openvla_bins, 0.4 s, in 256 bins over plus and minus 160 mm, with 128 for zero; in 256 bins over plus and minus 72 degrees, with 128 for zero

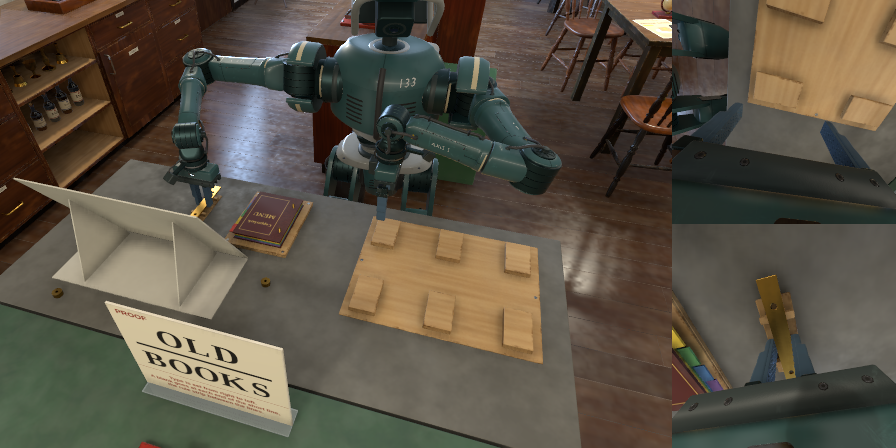R -366 -64 1260, 0 74 67, -96 -19 21, 21. L 121 -59 1095, 0 74 67, -27 65 -71, 110. Base. Camera 820, 1 -74 -67

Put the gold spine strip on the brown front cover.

129 115 116 128 128 128 0 128 128 128 128 128 128 254 128 128 128
